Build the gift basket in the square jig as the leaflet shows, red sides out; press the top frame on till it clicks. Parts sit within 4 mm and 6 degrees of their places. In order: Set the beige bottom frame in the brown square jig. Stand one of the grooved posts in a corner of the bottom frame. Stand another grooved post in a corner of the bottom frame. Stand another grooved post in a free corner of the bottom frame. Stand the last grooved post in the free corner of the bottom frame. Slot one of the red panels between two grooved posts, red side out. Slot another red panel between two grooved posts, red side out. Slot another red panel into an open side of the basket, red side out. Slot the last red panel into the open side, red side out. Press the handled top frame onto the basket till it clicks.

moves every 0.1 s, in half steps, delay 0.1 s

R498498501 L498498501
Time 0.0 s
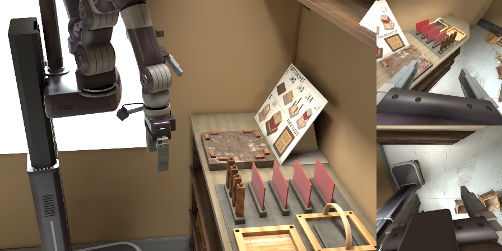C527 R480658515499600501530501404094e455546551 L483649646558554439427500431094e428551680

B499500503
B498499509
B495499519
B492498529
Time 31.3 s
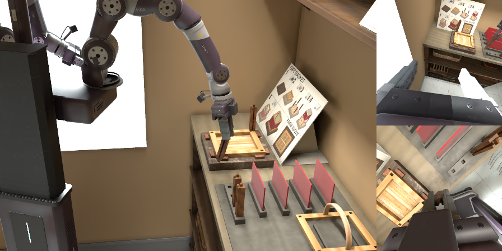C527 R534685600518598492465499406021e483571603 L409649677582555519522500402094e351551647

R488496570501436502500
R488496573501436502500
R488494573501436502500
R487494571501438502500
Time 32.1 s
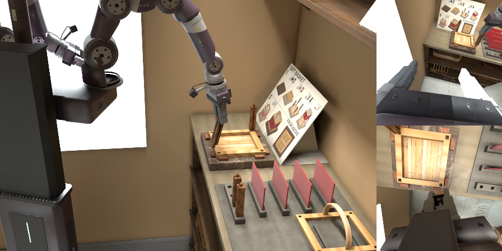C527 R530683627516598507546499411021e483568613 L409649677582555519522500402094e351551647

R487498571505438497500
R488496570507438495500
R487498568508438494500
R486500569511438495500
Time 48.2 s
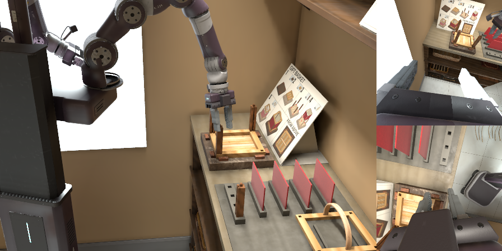C527 R531682603514596475415499448040e492564612 L409649677582555518522500402094e351551648

R508502391498446497500
R508502391498446497500
R509504388495444496500
R510504390497444495500
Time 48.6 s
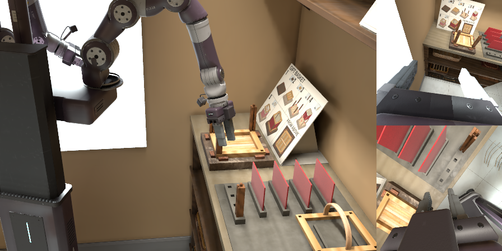C527 R533682580524595483441500419040e490563594 L409649677582555518522500402094e351551648

R510508390495446493500
R509510393496446491500
R509514395497448490500e475540417
R506514402499452488500e484540418
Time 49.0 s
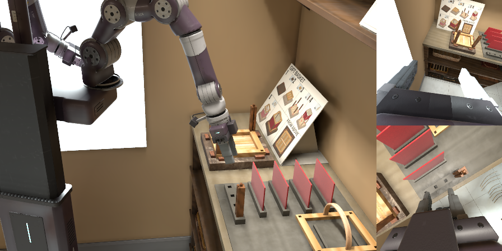C527 R535685558533594493478500402040e485569576 L409649677582555518522500402094e351551648

R507516417499458488500
R505510442497470490500
R503504466498484494500
R501500487498494497500
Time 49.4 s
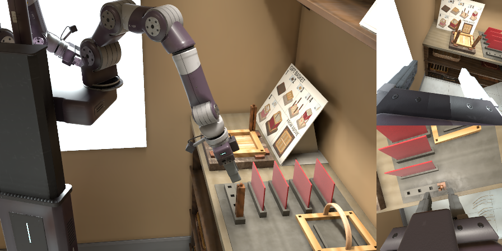C527 R536688541541591504509500400040e482576561 L409649676582555519522501402094e351551647

hold
hold
hold
hold
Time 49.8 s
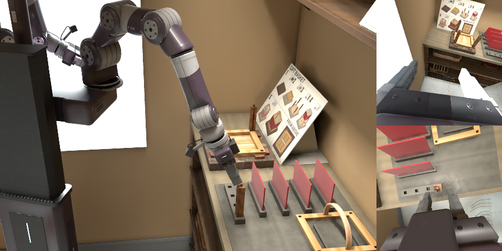C527 R536688539542591504511499401040e482577560 L409649677582555519522500402094e351551647

hold
R498498504
R499498506
hold
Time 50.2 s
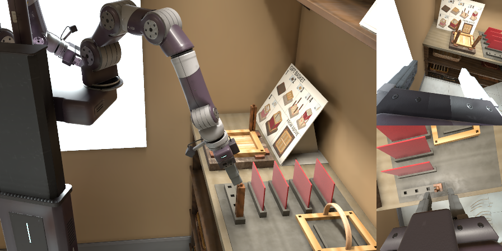C527 R536688539542591504511499401040e482577560 L409649677582555519522501402094e351551647

hold
hold
R505516504
R513532505502500499500
R519544506
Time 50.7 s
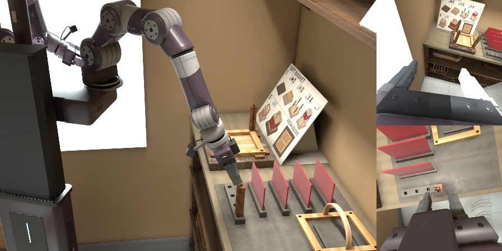C527 R537689539542591504511499401040e482578560 L409649677582555519522500402094e351551647

R521544505500500500500
R518538504
R514526502
R507512503
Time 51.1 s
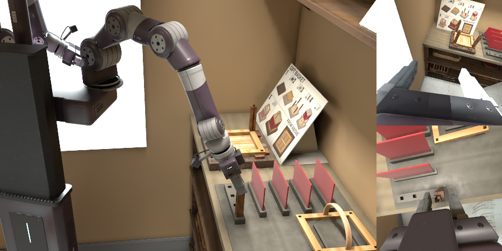C527 R541699540542591505511500401040e487589560 L409649677582555519522501402094e351551647

R500502503
hold
R498498501500500500461
hold
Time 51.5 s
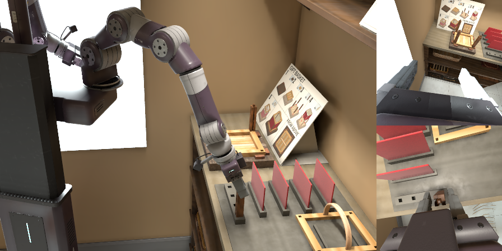C527 R542701540542591505511500401039e487590560 L409649677582555519522500402094e351551647

R498498501
hold
hold
hold
R498478501
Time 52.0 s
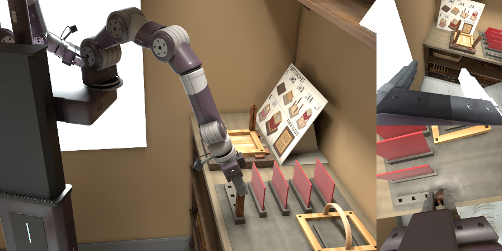C527 R542701540542591505511500401022e487589560 L409649677582555519522500402094e351551647

R496456505
R492438516
R486436535501500504500
R476450566499500508500
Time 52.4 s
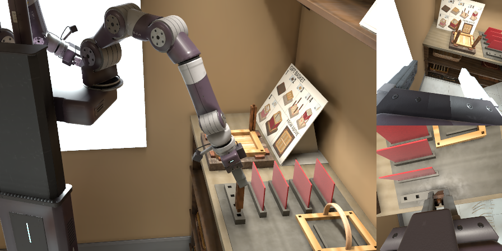C527 R541692542542591504511500401022e486583561 L409649677582555519522501402094e351551647

R470470595498500511500
R479484611500500510500
R494488615500498507500
R508490615501498504500
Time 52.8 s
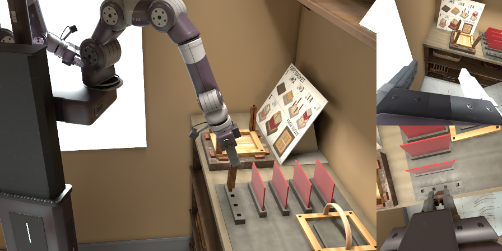C527 R537686561536593503511500401022e485572572 L409649677582555519522501402094e351551647

R519490612
R529490612
R533490612
R538492608
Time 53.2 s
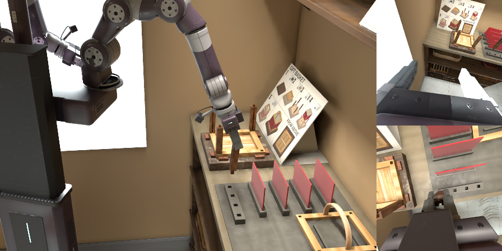C527 R542684584534594503511499401022e489569587 L409649677582555519522501402094e351551647

R542494603
R533498574500500497500
R524498547
R518494529
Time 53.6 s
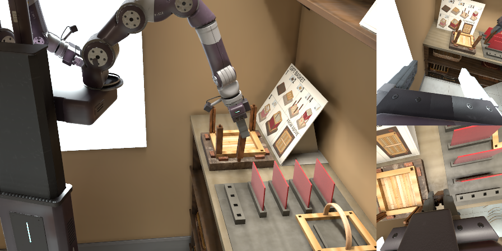C527 R550684602535594503511499401022e496568600 L409649677582555519522500402094e351551647

R514496527
R517498527500500497500
R518498529
R518498529500500497500
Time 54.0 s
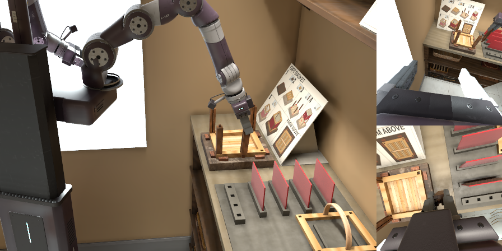C527 R554684608536593503511499401022e499569605 L409649677582555519522500402094e351551647

R518498529502498499500
R519498526
R523496525500500497500
R520500525
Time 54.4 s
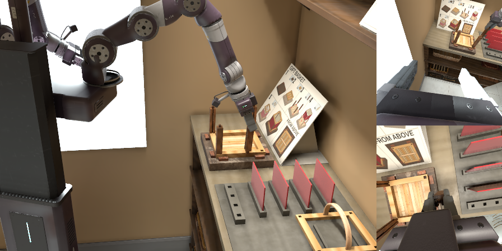C527 R558684613537593505512500401022e501569607 L409649677582555518522500402094e352551649

R520496525e494518516 Le495502486
R523496525500500500500e499520516
R526502533500500500500e494532519 Le493506487
R545494556502500499500
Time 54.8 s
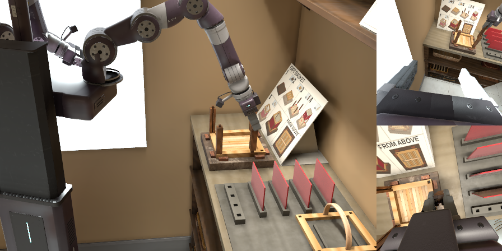C527 R562686617540592503511499401022e503572610 L409649677582555519522500402094e351552647

R556488578503498498500
R550492577505496497500
R527500542
R507498510
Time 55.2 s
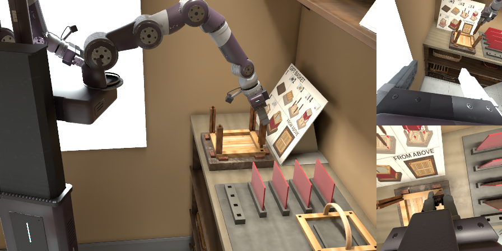C527 R573685629542591504512499401022e503580617 L409649677582555518522500402094e351551648

R500496500
hold
hold
hold
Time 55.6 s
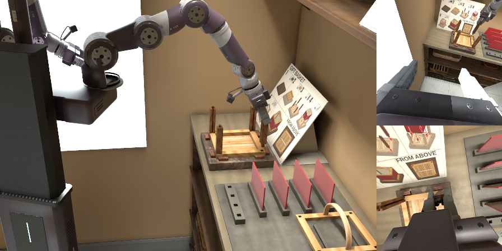C527 R573685629542590505512499401022e503580617 L409649677582555519522500402094e351551648

hold
R495498496
hold
hold
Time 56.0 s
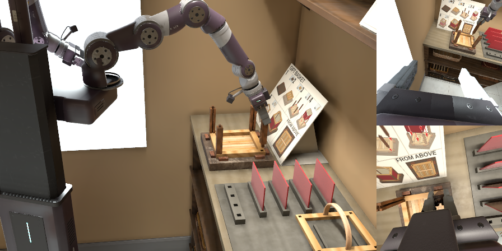C527 R573685629542590504512499401022e503580617 L409649677582555519522500402094e351551648

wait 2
R497500500
R497504500500502500500
R496508498
R496510498
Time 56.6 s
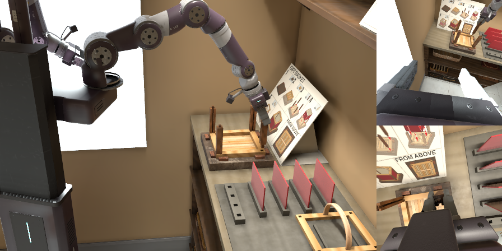C527 R573686629542591504511499401022e504581617 L409649677582555519522500402094e351551648

R497510500
R497508500
R497508500
R496510498
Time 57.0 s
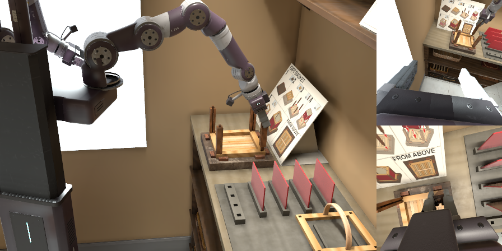C527 R573688629542591504511499401022e504582617 L409649677582555519522500402094e351551648

R496510498
R497510500
R497510500
R497508500
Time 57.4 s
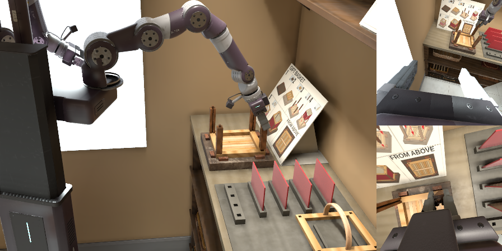C527 R573691629542591504511499401022e505584617 L409649677582555519522500402094e351551648

R497508500
R497508500
R496510498
R496508498
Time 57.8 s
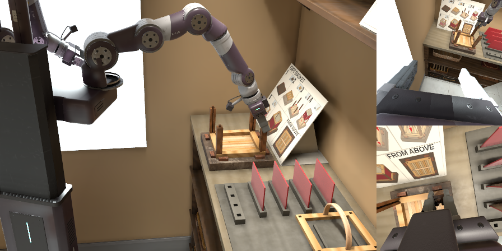C527 R573693629542591504511499401022e505586618 L409649677582555519522500402094e351551648

hold
hold
R500500500500500500500
R499500498
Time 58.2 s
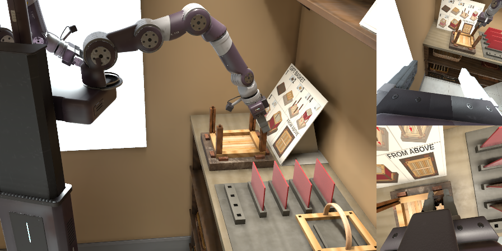C527 R573693629543590504511499401022e505586618 L409649677582555519522500402094e351551648

hold
hold
hold
hold
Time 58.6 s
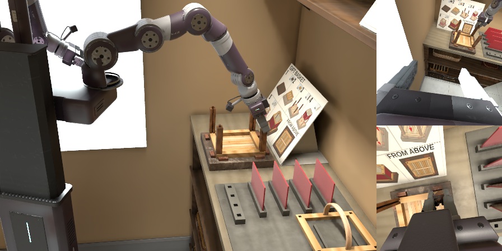C527 R573693629543590504511499401022e505586618 L409649677582555519522500402094e351551648

R499500498500500500518
hold
hold
hold
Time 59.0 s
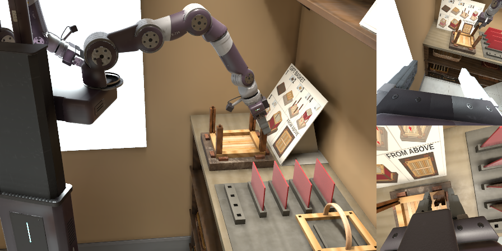C527 R573694629542590504511499401040e505587618 L409649677582555519522500402094e351551648

R494496499
R486478498
R475454496500502500496
R470442482500512503500
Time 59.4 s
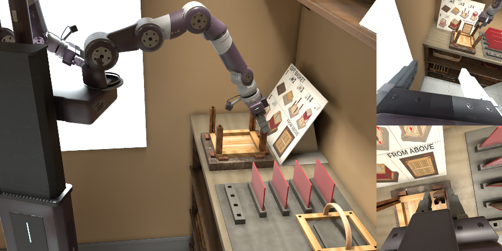C527 R572691629543590504511500401040e505585617 L409649677582555519522500402094e351551648

R466446463499526506493
R470466445499538508500
R478486432500548510496
R485500427501554509500
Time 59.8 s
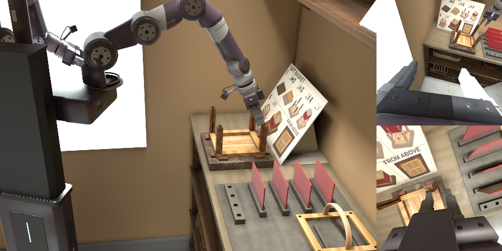C527 R566682620539592496491499400027e501574616 L409649677582555519522500402094e351551648

R488502425502556506500
R487504426501556504500
R485506427501556502500
R485506427500556500500
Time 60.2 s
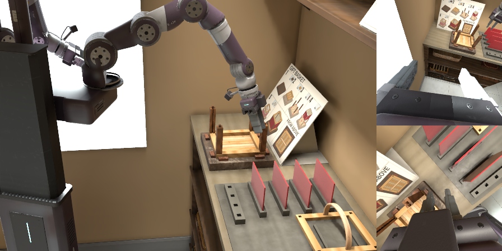C527 R563684604530594482448500414027e502575610 L409649677582555519522500402094e351551648

R487506426500556500500
R487508426500556500500
R486510429499556498500
R486512429496556498500
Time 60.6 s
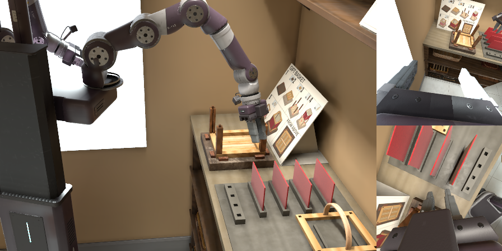C527 R561686590522594473422500438027e504577605 L409649677582555519522500402094e351551648

R486514429493554497500
R484516430493552497500
R486518436490550497500
R488516449490540497500
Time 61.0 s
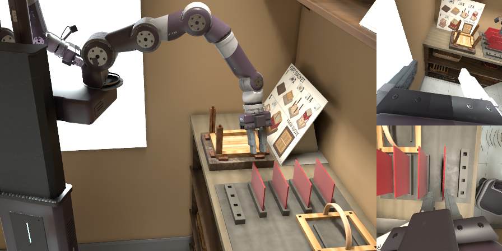C527 R558689576511592463404500472027e506582600 L409649677582555519522500402094e351551648

R491510467493526497500
R494504482496514498500
hold
hold
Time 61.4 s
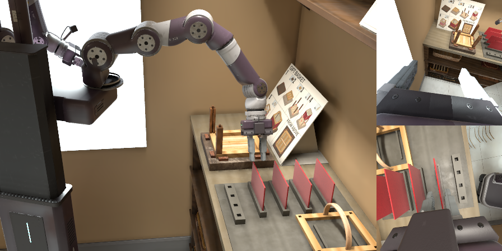C527 R557691569505591458401500490027e507587597 L409649677582555519522500402094e351551648

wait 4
R498496501
hold
hold
hold
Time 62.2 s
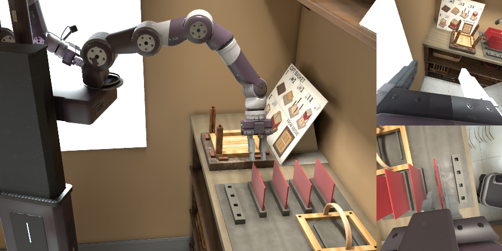C527 R557691570505590458401500489027e507587597 L409649677582555519522500402094e351551648

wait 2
R496498501 B499499500
R495498503 B499498500
R493498505 B498497500
R492498506 B498496500
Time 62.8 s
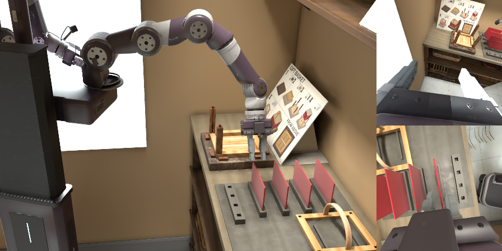C527 R557691570505590458401500489027e508587597 L410649676582555519522500402094e352551647

R490498507 B497495500
R490498507 B497495500
R489500508 B497495500
R485498510 B497494500
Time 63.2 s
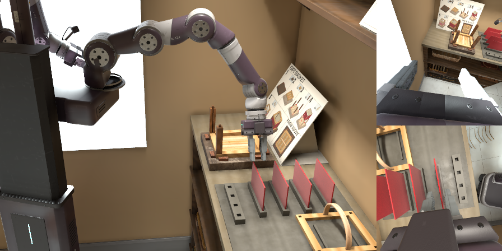C527 R557691569505590458401500489027e509586597 L411649675582555519522500402094e353551646

R485496513 B496493500
R485498513 B495492500
R484500512 B495491500
R482498513 B495491500
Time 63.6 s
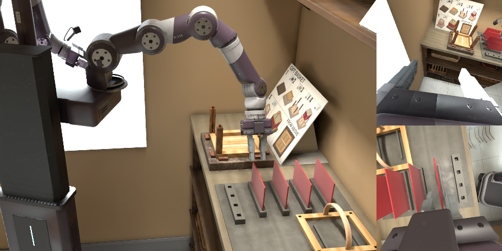C527 R557691570505590458401500489027e511584596 L413649673582555519522500402094e355551644

R483498514 B494490500
R480498517 B494490500
R477498516 B493489500
R477498516 B493489500
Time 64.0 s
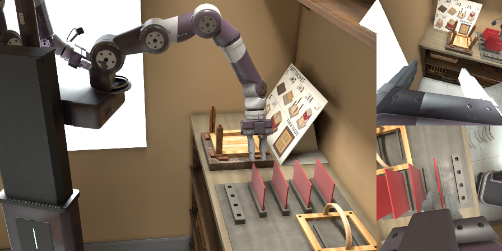C527 R557691570505590458401500489027e513582595 L417649669582555519522500402094e359551640

R478498518 B493488500
R477498519 B493487500
R478498521 B493487500
R475498520 B492487500
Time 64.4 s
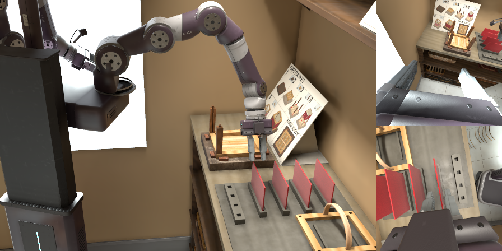C527 R557691570505590458401501489027e517580593 L421649665582555519522500402094e363551636

R473498521 B492486500
R473498521 B492486500
R473498521 B492486500
R473498524 B491485500
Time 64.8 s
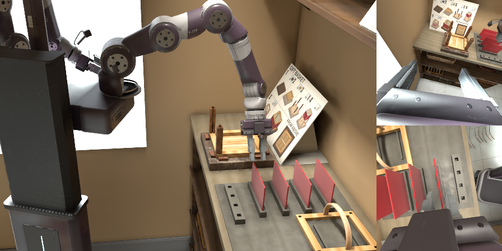C527 R557691570505590458401500489027e520578592 L426649661582555519522500402094e368551632

R473498524 B491484500
R473500521 B491485500
R472500523 B491485500
R470496524 B491485500
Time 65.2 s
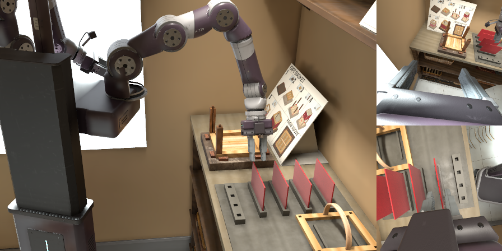C527 R557691570505590458401500489027e524576591 L432649655582555519522500402094e373551627

R470496524 B491484500
R471498525 B491484500
R471500525 B490484501
R472500523 B491485500
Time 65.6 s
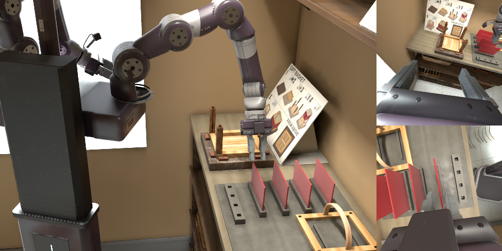C527 R557691570505590458401501489027e528574590 L437649650582555519522500402094e378551622

R470498524 B491484500
R472498523 B491484500
R471498525 B490484500
R473498521 B491485500
